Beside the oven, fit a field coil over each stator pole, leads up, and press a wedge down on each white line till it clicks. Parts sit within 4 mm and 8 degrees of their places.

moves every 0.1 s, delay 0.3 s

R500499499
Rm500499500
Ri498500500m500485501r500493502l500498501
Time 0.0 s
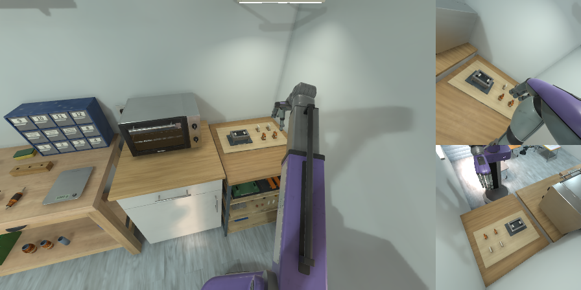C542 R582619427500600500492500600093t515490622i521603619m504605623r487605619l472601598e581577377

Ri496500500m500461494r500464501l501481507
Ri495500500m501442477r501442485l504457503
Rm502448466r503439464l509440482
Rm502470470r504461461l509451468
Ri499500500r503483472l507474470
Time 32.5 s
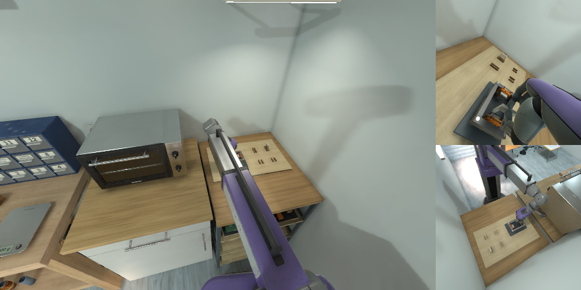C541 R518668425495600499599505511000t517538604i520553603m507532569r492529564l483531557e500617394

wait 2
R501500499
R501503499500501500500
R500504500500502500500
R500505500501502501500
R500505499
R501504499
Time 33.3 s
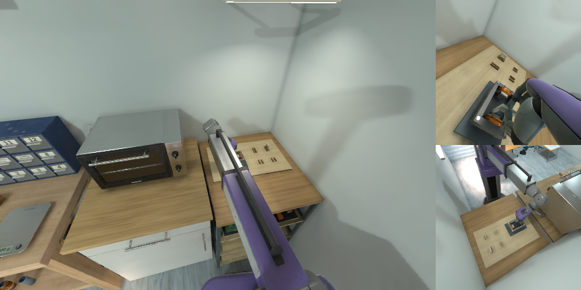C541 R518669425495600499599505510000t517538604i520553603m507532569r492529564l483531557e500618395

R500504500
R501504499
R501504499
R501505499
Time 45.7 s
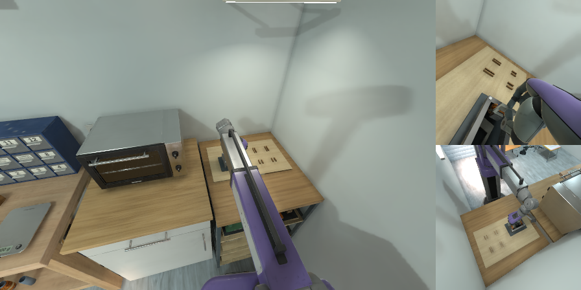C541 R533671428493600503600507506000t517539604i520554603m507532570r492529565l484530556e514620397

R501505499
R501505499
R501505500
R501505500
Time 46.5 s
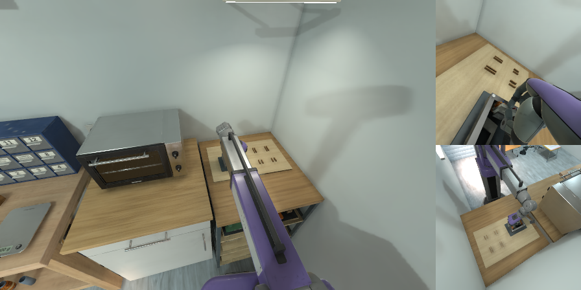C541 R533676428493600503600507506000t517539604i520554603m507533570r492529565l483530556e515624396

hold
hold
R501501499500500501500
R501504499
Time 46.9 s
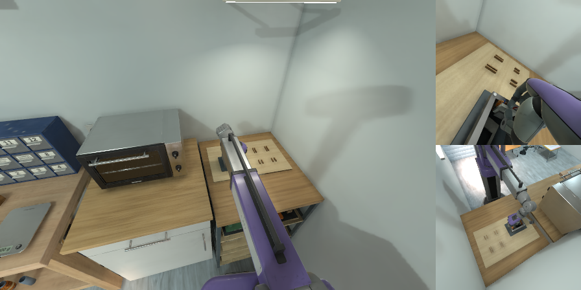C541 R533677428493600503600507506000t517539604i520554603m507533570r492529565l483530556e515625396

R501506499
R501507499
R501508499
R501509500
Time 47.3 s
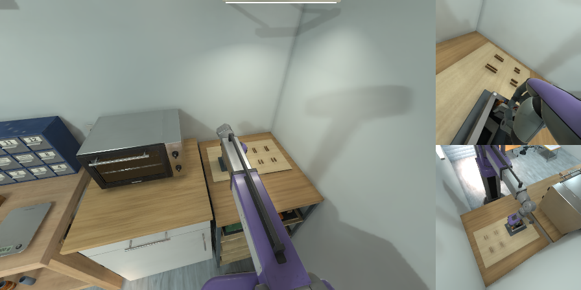C541 R534678428492600504600508506000t518539603i520554602m507533570r492529565l483530556e515625396

R501509500
hold
R501504500
R501500500
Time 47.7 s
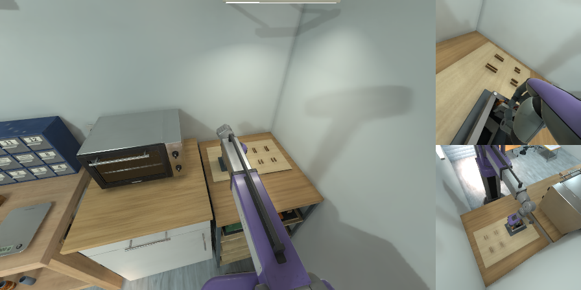C541 R534678429492600504600508507000t518539602i520554601m507533570r492529565l483530556e515626397

R501497500
R501496499
hold
hold
Rt501509495i502493495
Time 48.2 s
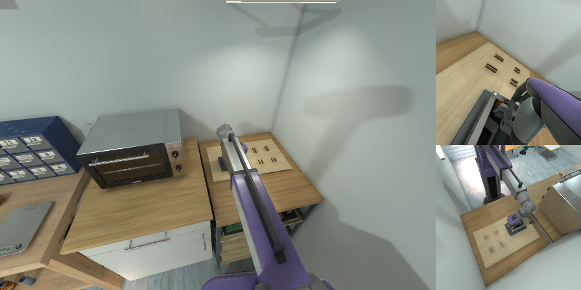C541 R534677428492600503599508506000t517539603i520554603m507533570r492529565l483530556e515625396

Rt500503498i500497498r500500499
Rt500499500i499500500r500500499l500500499
Ri498501500r499500500l499500500
Rt500499500r499500500l500500501
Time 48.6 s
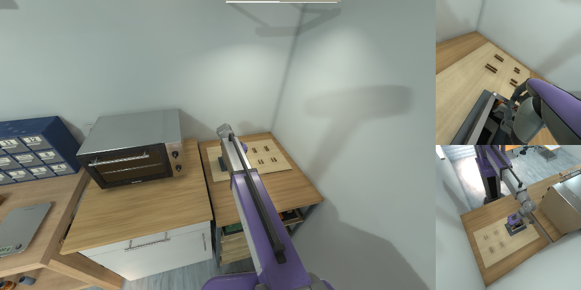C541 R534677428492600503600508506000t517539604i522554603m507533570r492529565l483530556e515625396

Rt500499500i500501500r500501500l500500501
Rt500497500i499503500r501500500
Rt500493499i498508501m500500504r500500503l500500502
Rt500492500i499508501m500501505r499501505l500501506
Rt500496500i499505501m499502511r499501506l500501510
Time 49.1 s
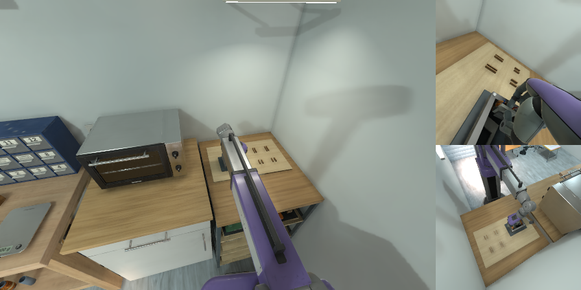C541 R534677428492600503599508506000t517536605i519557604m507533570r492529565l483530556e515625396

Rt500501500m499501506l500500506
Rt500502500m500500508r500501503l500500503
Rm500501506r500501503l500500505
Rr500501503
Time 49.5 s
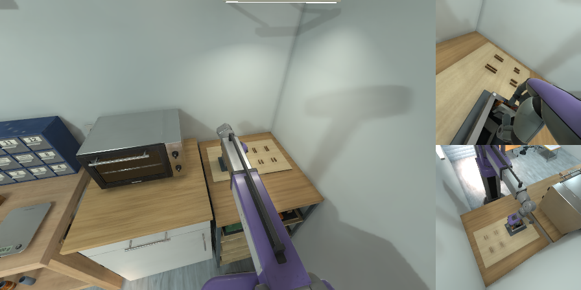C541 R534677428492600503599508506004t517530604i518564605m506534579r491530572l482531564e515625396

Rr500501503
Rm500501502r500500502l500501502
R500495500m500501502r500500502l500501502
R500490500
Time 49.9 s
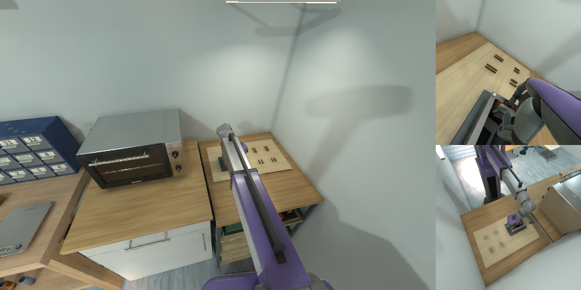C541 R534677428492600503599508506003t517531604i518564605m507534584r492531576l482531568e515625396

R501484499m500501501l500501502
R501478499
R501471499
R501464499
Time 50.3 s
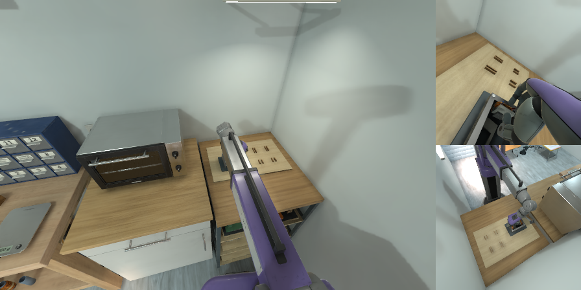C541 R533673428492600503599508506003t517531604i518564605m507535586r492531578l482532570e515621396

R501462499
R501463499
R501470499
R501479499
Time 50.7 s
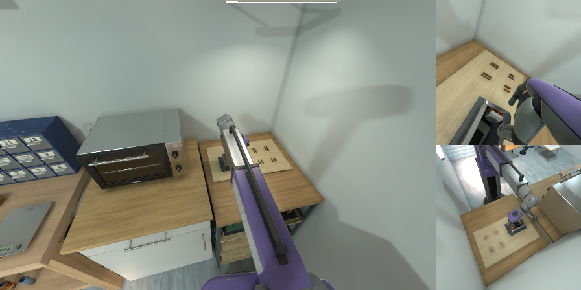C541 R534659428492600503599508506004t517531604i518564605m507536586r492531579l482532570e515609396

R501489499
R501495499
hold
hold
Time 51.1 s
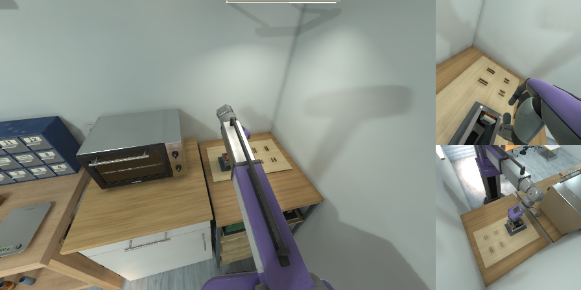C541 R534650428492600503599508506004t517531604i518564605m507536586r492531579l482532570e515601396

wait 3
Ri501497501m499497493r500498494l501498496
hold
Ri501497501m499497494r500498495l501498496
Ri501505503m499497496r500498496l501499497
Ri501507503m500497496r500498496l501499498
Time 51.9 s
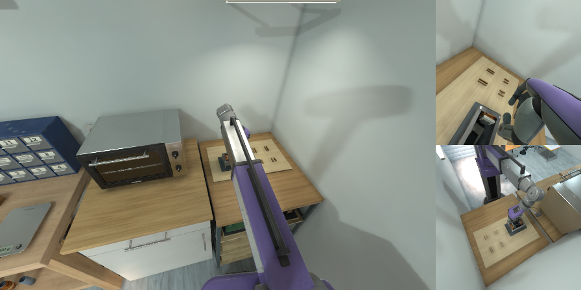C541 R534650428492600503599508506003t517531604i518564605m507535585r492531578l482532570e515601396

Ri501507503m500497496r500498496
Ri502507503m500498496r500498496
Ri502507502
Ri502507502
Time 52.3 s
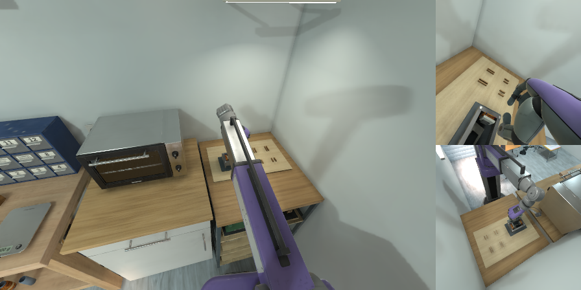C541 R534650428492600503599508506002t517531604i520567608m505530577r492528572l482529564e515601396

Ri501508502
Ri501508501
Ri500508501
R500499499500499501500i501513501
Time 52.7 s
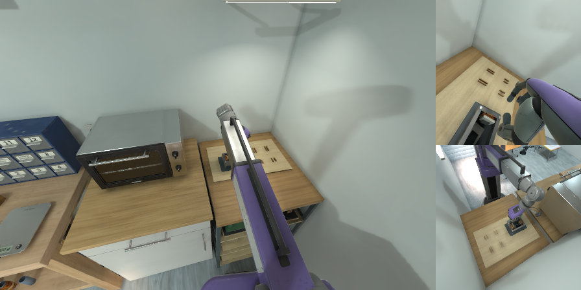C541 R534650428492600503599508506006t517531604i522575611m505529574r492527570l482529563e515601396

R499499498499497503500i501513500
R497499496498496506500i501513499
R494500494496493509500i501513498
R492500492494491512500i501513498
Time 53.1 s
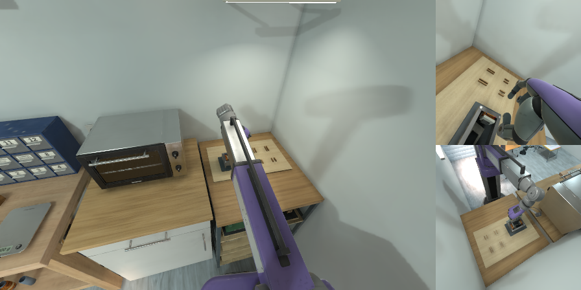C541 R533650428491600503599509508012t517531604i523588613m505529574r492527570l482529563e516601396

R492500491494490513500i501513497
R492500491494489514500i501513496
R491500492494489514500i501513495
R491500492493489514500i501512495
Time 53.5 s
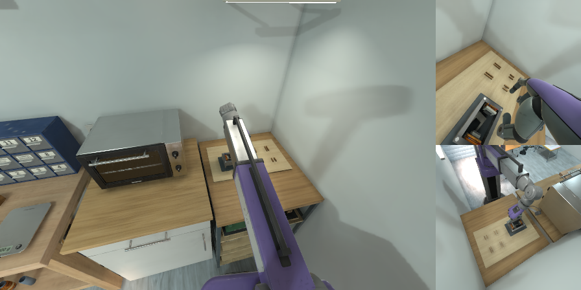C541 R530650425477597495596524517020t517531604i524604611m505529574r492527570l482529563e520598395

R491500492493490514500i500509496
R492501492494490514500i500507497
R491501492494489514500i500506497
R491501492494489514500i500505497
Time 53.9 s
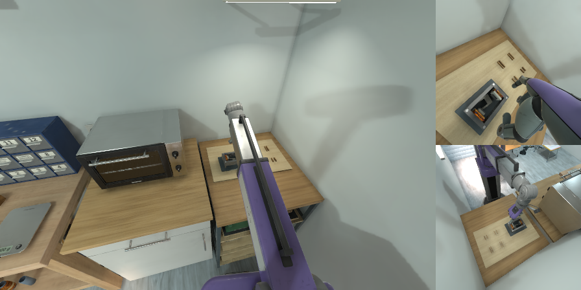C541 R525650422460589480585544529028t517531604i525620605m505529574r492527570l482529563e526597395

R491501492493490514500i501505498
R490501492493490514500i501504498
R491502492494489514500i501504498
R493504493494490513500i500504497
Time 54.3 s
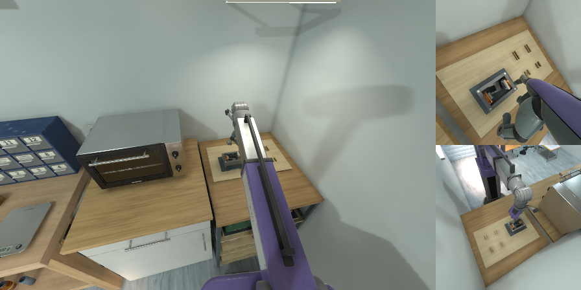C541 R520651418447577465569563536032t517531604i525627602m505529574r492527570l482529563e532599398

R494507494495492511500i500504497
R494510495496494508500i500504497
R496514496498497504500
R499517498i500503498
